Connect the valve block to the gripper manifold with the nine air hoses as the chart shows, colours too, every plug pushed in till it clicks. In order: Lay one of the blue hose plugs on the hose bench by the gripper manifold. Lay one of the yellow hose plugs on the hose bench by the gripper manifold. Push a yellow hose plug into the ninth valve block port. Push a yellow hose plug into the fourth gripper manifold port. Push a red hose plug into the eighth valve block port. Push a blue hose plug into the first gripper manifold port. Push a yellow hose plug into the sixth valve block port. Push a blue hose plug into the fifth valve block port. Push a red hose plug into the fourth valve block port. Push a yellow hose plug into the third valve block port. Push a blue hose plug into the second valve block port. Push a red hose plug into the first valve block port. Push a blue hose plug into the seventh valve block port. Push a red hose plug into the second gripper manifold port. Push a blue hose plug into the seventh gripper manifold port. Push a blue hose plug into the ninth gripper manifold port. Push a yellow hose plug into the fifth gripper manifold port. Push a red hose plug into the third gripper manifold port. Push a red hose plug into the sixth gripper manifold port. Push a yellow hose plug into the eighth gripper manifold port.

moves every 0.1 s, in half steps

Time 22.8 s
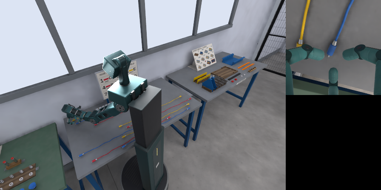C538 R318748480500600500542500409037t500473636i523514636m477514636e388703447

hold
hold
R500504500500496500500
R500508500500494500500
R500512500500492500500
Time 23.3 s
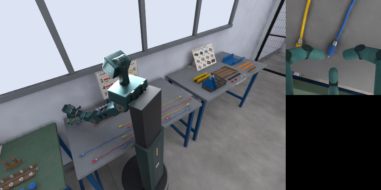C538 R318749480500600500544500410037t500473636i523514636m477514636e389704448

R500512500500492500500
R500514500500492500500
R500516500500490500500
R500518500500492500500
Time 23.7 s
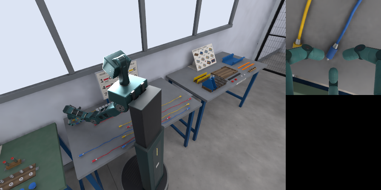C538 R318753480500600500550500413037t500473636i523514636m477514636e390705448

R500520500500492500500
R502522500500494500500
R500520500
R500516500500498500500
